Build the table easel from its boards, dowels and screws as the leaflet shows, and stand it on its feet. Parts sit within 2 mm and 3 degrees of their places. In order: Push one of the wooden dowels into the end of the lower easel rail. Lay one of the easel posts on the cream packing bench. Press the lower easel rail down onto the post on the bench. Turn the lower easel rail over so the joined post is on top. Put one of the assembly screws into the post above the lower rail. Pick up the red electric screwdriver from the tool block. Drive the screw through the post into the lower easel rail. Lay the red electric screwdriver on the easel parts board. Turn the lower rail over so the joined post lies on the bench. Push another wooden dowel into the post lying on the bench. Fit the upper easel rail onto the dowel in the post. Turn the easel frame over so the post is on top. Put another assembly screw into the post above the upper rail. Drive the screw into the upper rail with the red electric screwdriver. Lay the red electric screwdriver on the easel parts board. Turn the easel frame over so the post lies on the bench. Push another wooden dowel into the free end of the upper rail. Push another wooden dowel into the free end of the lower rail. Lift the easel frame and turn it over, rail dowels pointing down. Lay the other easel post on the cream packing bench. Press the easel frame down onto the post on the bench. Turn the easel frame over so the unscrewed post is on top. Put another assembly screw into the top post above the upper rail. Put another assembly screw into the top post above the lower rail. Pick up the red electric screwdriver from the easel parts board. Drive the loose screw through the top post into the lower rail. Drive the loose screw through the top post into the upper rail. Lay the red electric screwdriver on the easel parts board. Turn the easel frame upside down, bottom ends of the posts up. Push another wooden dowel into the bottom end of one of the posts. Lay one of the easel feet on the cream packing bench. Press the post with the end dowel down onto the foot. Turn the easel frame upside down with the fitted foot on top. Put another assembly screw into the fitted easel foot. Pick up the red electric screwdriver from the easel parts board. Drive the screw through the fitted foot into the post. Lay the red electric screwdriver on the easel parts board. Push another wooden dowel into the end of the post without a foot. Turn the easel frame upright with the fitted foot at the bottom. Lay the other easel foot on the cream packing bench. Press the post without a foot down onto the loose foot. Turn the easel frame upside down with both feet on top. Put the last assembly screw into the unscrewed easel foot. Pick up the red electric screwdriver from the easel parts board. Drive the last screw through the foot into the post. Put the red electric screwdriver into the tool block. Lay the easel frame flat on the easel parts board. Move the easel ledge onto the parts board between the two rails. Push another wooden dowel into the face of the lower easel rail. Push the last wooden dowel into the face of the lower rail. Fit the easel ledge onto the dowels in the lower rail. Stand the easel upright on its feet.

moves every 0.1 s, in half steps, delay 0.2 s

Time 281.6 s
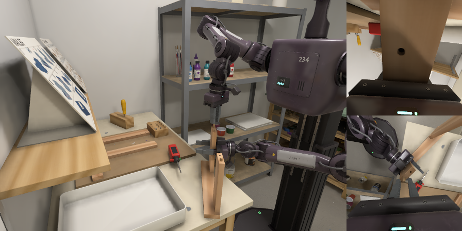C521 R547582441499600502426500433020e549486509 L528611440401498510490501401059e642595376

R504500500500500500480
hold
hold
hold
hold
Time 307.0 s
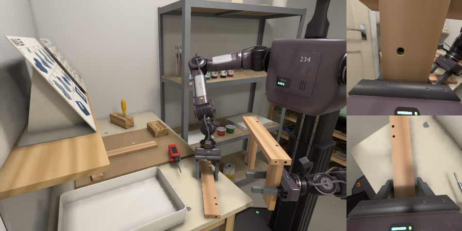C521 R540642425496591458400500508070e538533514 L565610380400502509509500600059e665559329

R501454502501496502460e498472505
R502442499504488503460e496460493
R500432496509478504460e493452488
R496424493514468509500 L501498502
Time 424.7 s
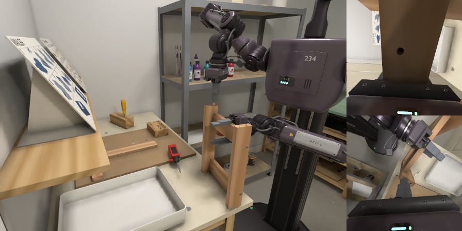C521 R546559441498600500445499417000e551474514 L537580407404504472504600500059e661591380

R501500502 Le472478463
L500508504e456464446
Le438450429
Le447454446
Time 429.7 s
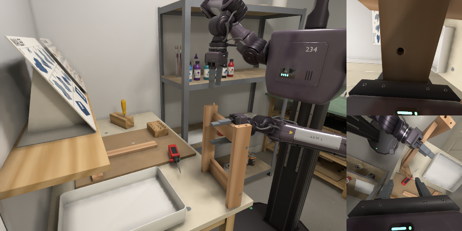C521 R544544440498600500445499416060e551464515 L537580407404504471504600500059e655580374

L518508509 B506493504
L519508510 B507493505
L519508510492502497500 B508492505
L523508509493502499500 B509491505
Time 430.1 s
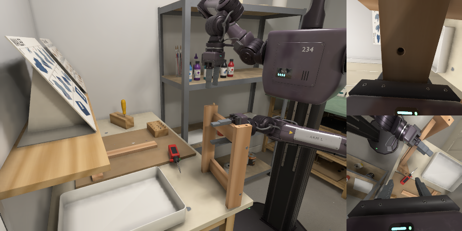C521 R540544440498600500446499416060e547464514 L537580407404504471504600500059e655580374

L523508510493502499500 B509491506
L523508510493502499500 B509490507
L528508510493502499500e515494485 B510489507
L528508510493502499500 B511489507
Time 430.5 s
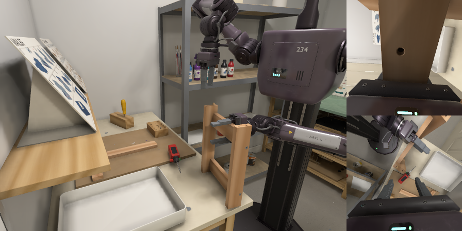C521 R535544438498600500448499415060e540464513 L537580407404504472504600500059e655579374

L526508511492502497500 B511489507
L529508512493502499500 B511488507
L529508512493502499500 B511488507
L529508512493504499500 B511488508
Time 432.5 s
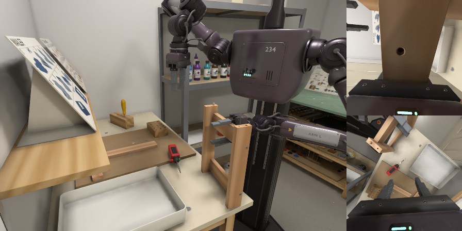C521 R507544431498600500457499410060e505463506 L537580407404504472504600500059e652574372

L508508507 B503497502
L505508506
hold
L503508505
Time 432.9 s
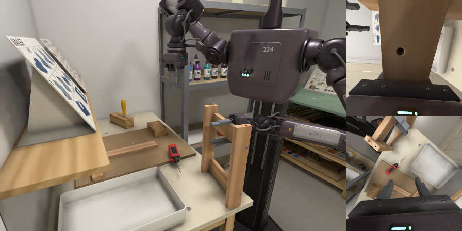C521 R506544430498600500457499410060e503463505 L537580407404504472504600500059e652574372

hold
hold
R493508504498498501500 L501496502495498498500
R485522506499496503500
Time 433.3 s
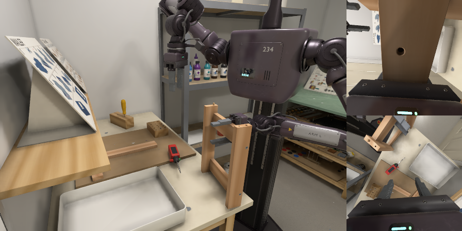C521 R506544430498600500457499410060e503463505 L537580407404504472504600500059e652574372

R470540507499490507500
R455558505498486510500
R445574506498484510500
R438582507497482511500
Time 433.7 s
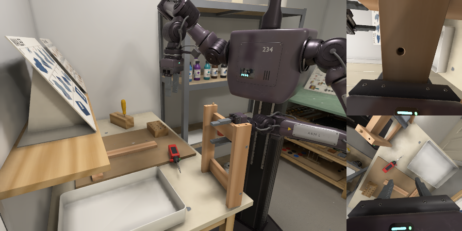C521 R499553431494600499464496407060e500467505 L537579408404504471505600499059e652574373

R437584508496480514500e465552502
R435584509497480515500e457570504
R434584508496480514500e457582509
R434586508496480514500e464584512
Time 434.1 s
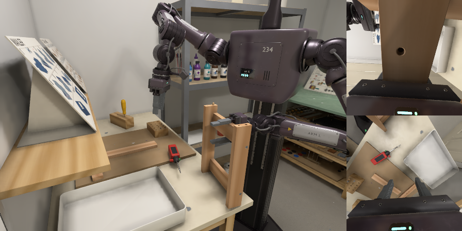C521 R485571432485599495478492403060e492478505 L537579407404504471504600499059e652574373

R434586508497480515500e470586516
R436584507497482515500e477584517
R436584507497482515500e484578517
R434584508498480514500e490572515
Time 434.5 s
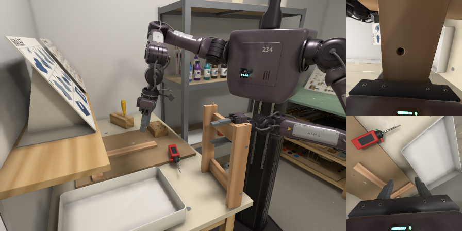C521 R470591433477597490494488401060e485496509 L537579407404504471505600499059e652574373

R434584508498480514500e493558504
R434582508497482515500
R431578507498482514500
R429570506499482516500e495542491
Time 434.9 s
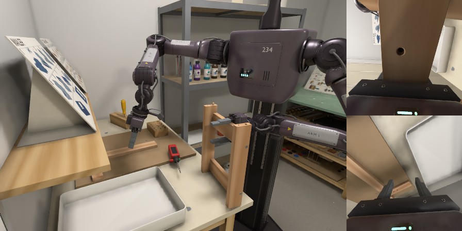C521 R455610435469594485510488401060e484509510 L537579407404504471505600499059e652574373

R422560507499482516500
R415546511499482516500e499534489
R407530508500480518500e499530485
R403518508502482517500e499528480
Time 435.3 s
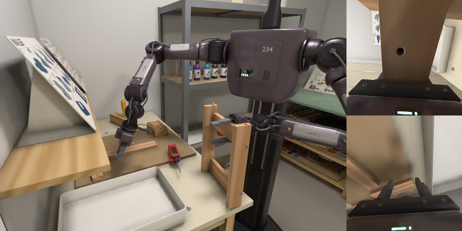C521 R437624436461590481524490403060e483517508 L537579407404504471505600499059e652574373

R396506509502482517500e498522474
R395500510502482517500e497516463
R402494506501484515500e500522466
R417494505500486513500e502528470
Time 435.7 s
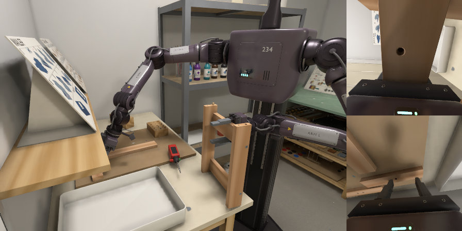C521 R414627439453586478538496408060e483521503 L537579407404504471505600499059e652574373

R442496506500490509500e502526474
R465494502499494507500
R487494500
hold
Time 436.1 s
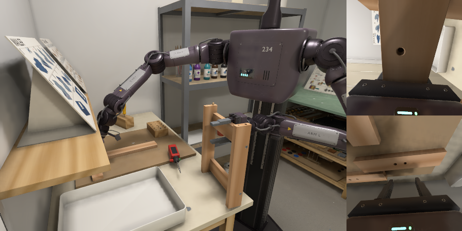C521 R400627439449582474545500411060e483526498 L537579407404504471505600499059e652574373

hold
R502496499
R502498499
R503504501
R504514503
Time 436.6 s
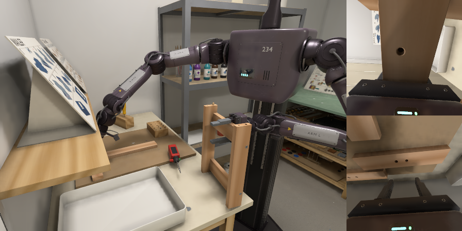C521 R400627439449582474546500411060e483526498 L537579407404504471505600499059e652574373

R505526502
R504536500
R508536503
R514530504
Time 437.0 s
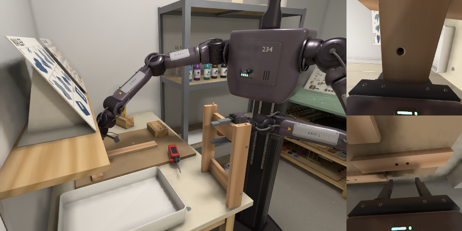C521 R400632440449582474546500411060e484531495 L537579407404504471505600499059e652574373

R521516509
R532504513
R539500518
R539500518
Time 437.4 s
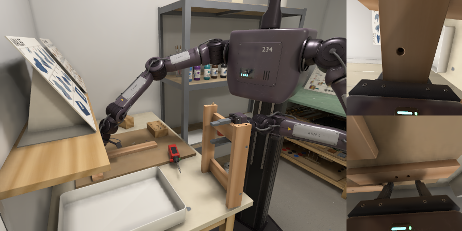C521 R402637441449582474545500411060e484532498 L537579407404504471505600499059e652574373

R538500516
R540500515
R540500515
R541502517
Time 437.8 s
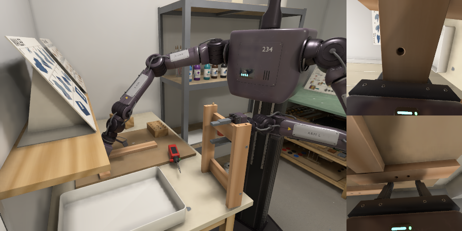C521 R410637444448581474545500411060e484529505 L537579407404504471505600499059e652574373

R541502517
R542504519
R542504521e501488515
R542504521e502490517
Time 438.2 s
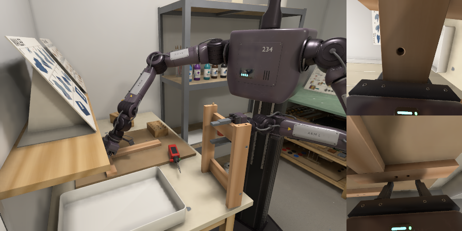C521 R417637447448581473546500411060e485527512 L537579407404504471505600499059e652574373

R541504517
R539502518
R539500518
R534494514
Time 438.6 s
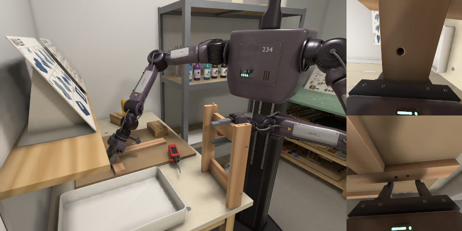C521 R425637451448581474546500411060e486525517 L537579407404504471504600499059e652574373

R523480510e510498528
R513462507
R504446503
R498440496
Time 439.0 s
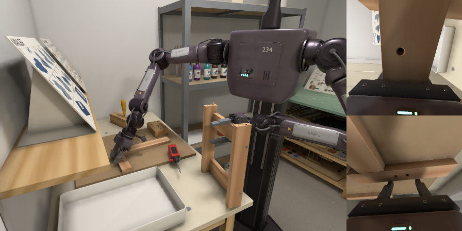C521 R430634453449582474546500411060e488524524 L537579407404504471505600499059e652574373

R499452498
R501468497
R502484499
hold
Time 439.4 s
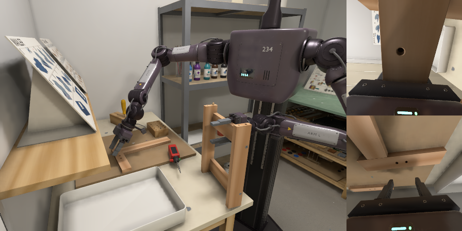C521 R430624453449582474546500411060e490520528 L537579407404504471504600499059e652574373

hold
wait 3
R504498498
hold
R504496500
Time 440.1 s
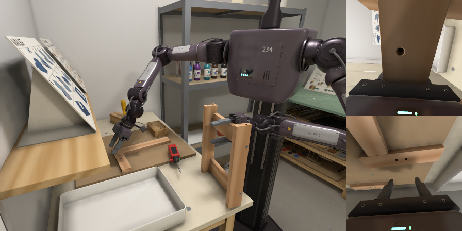C521 R430623453449582474546500411060e490520528 L537579407404504471504600499059e652574373

hold
hold
R504496498504496500500 L502494499
R505496497508488498500 L499488498496502500500
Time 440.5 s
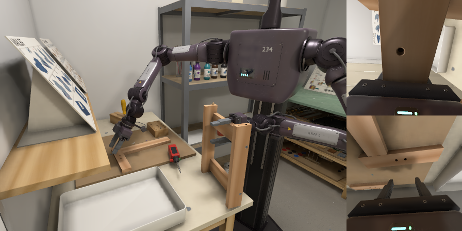C521 R430623453449582474546500411060e490520528 L537579407404504471504600499059e652574373

R507494496512478496500 L490484494497512499500
R512492496519470497500 L482482487499524498500
R516490496525462496500 L473482478497538499500
R518488495528456492500 L469484471490544498500
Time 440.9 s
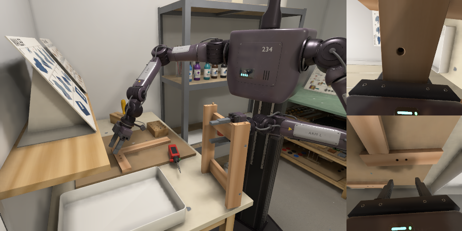C521 R431622453454585474556505417060e489519527 L535578407403504477505600497059e653568366

R518488495528454492500 L477476465476532497500
R516488496529452494500 L489466463460516496500
R518488500528452492500e485484463 L498458467450504499500e508452473
R517488498525452491500 L507460469447498503500e507464483
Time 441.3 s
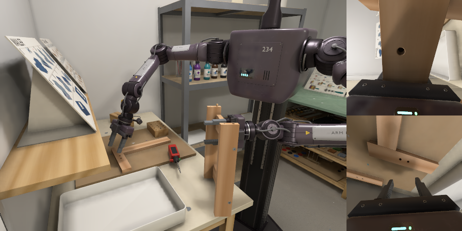C521 R434620451466591479581517443060e487517523 L529574400400504502503598483059e657551354

R516488496522450491500 L514472475447494503500e511480492
R519488497521450489500 L521484480445494502500e514486497
R518486495519450488500 L526498484443494503500e513492500
R518486495517448489500 L529510487442494501500e513496502
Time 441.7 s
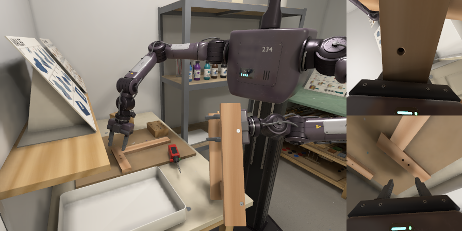C521 R437618450478597486596519481060e485514516 L530568393400504499504583444059e660546352

R517488498516448487500 L531526490444494500500e509502504
R517488498516450487500 L531538490443494498500
R514488497514454488500 L530552489442494497500
R512490498511462490500e494500463 L529558491442494497500
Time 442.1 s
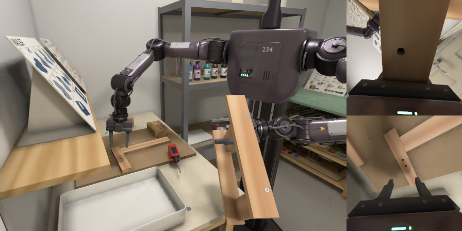C521 R440616450492599493597510522060e483511508 L536572390400501493506550414059e662547353

R509492500508474494500e496504471 L529562491439494496500
R507496501504484495500e497504481 L530564493441494495500
R505496502 L529562491440494493500
L529558491440494493500
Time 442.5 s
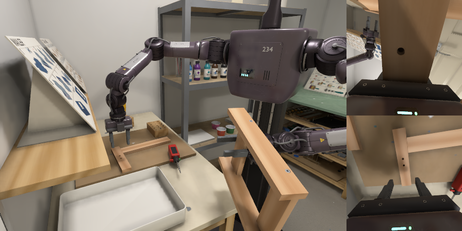C521 R442614449499600499589501546060e483510503 L543585388401499488512508401059e662552356

L529546491440494493500
L531538490439494491500
L528526490441494490500e496500502
L528520490441494490500e497496499
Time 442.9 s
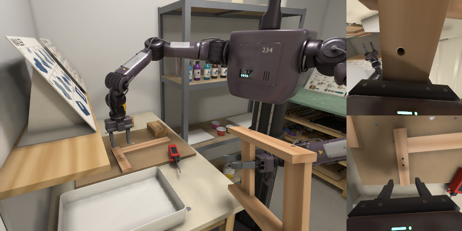C521 R443614449500600499588500548060e483510503 L549598386401497483516464408059e662556358

L528514490440494489500e502496499
L529512491440494489500
L529510491442494488500
L529514491443494487500e520498508
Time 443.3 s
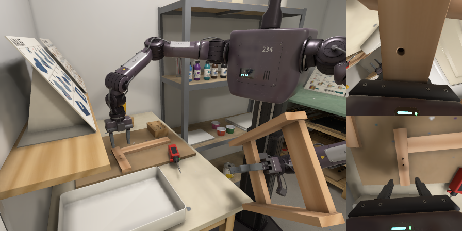C521 R443614449500600500588500548060e483510503 L555602383402496480516426435059e662556359

L529520491443494487500e526504516
L530526489443494487500e523506517
L527526491452496487500e520508517
L521524493460496489500e516508514
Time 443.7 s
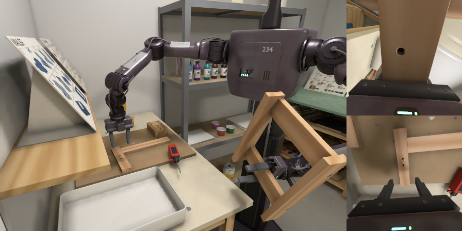C521 R443614449500600499588500548060e483510503 L561607381403496477510404474059e667558362

L516518496473496492500e510506511
L511508499484498495500e505502506
L506502499
L503500501498500496500
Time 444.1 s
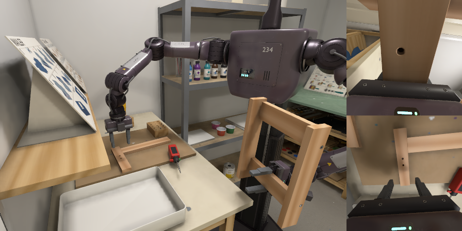C521 R443614449500600499588500548060e483510503 L565612380403495475504400501059e669560365

hold
hold
L503496501
hold
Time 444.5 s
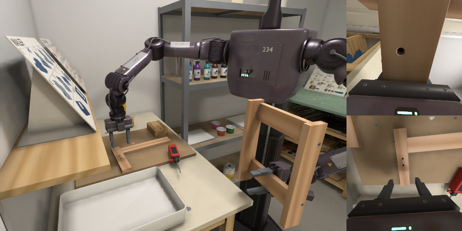C521 R443614449500600499588500548060e483510503 L566612380403496475503400503059e669560365

R501502502
R501510502 L501498502502500499500
R502524504502500499500
R502542504
R499554503501500502500
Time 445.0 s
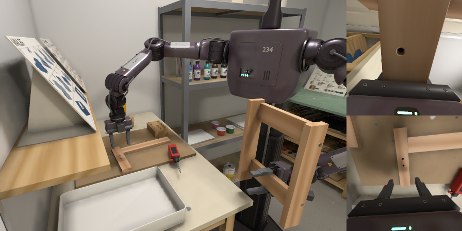C521 R442617449500600500588500548060e482512502 L566612380403496475504400502059e669560365

R499562503
R500560504 L503496501
R502548504
R501538502
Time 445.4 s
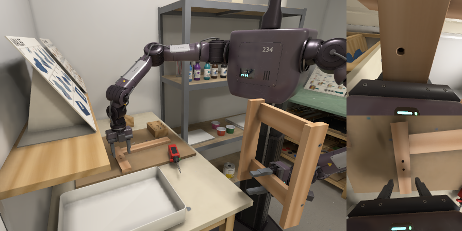C521 R442630450500600501588500548060e482518497 L566612380403496475503400502059e669560365

R503532501
R503524501
R501514502
R501508502
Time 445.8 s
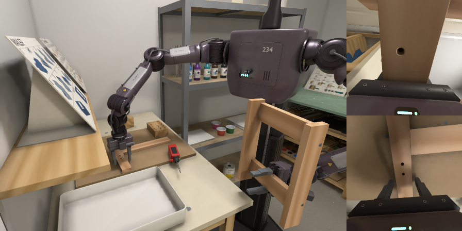C521 R442638450500600501588500548060e483523494 L566612380403496475504400502059e669559365

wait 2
R504498503500500500460
R504498503500500500460
R503498501500500500460
hold
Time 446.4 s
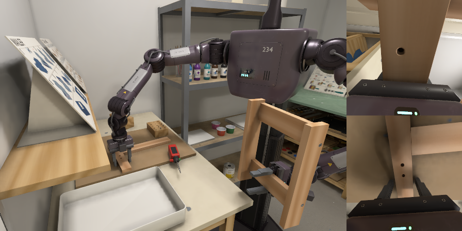C521 R442639450500600500588500548060e483524494 L566612380403496475504400502059e669560365

R501498502500500500460
R501498502500500500490
R502498504500500500490
R504498503500500500490
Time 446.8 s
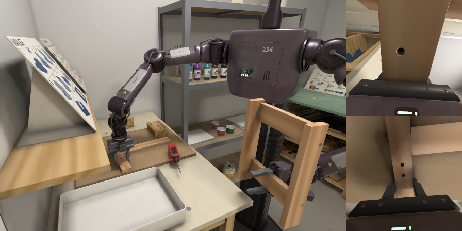C521 R442639450500600501588500548043e483524493 L566612380403496475504400502059e669560365

hold
hold
hold
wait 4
R502498504
